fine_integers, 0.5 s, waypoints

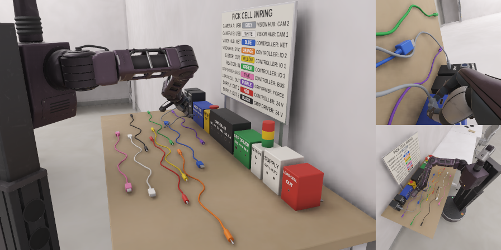R 654 -151 47, 46 -40 -80, 72 69 7, 5, tips 13 27 104, 14 52 106, 5 37 53, -9 36 47, -18 35 43. Base. Camera -507 -810 417, 83 47 -30, 49 -87 -2
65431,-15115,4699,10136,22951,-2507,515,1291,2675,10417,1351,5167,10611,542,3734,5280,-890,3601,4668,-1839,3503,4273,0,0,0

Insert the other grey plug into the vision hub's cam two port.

66282,-15870,4622,9992,22976,-2422,0,1479,3591,10143,1392,4220,10343,537,3743,5284,-861,3585,4671,-1804,3500,4275,-1,32,-2
